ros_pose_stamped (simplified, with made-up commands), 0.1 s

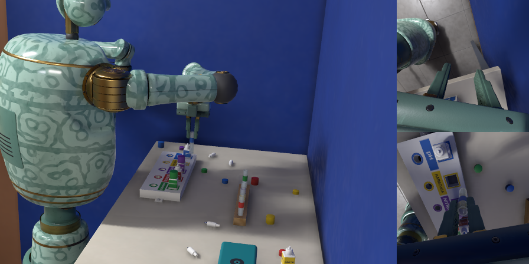R 465 -66 146, -1 0 -100, 69 -72 -1, 15. L 401 301 176, 0 1 -100, 98 21 0, 40. Base. Camera -622 -1439 731, 60 74 -31, 79 -62 5
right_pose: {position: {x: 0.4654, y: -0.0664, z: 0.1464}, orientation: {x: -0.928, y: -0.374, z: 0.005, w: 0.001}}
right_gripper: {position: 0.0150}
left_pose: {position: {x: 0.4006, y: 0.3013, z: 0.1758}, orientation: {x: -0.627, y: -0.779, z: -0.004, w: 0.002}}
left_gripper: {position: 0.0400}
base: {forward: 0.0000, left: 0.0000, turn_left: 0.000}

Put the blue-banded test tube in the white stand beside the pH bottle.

right_pose: {position: {x: 0.4634, y: -0.0090, z: 0.1372}, orientation: {x: -0.927, y: -0.374, z: 0.002, w: 0.003}}
right_gripper: {position: 0.0000}
left_pose: {position: {x: 0.4007, y: 0.3015, z: 0.1757}, orientation: {x: -0.627, y: -0.779, z: -0.003, w: 0.002}}
base: {forward: 0.0000, left: 0.0000, turn_left: 0.001}
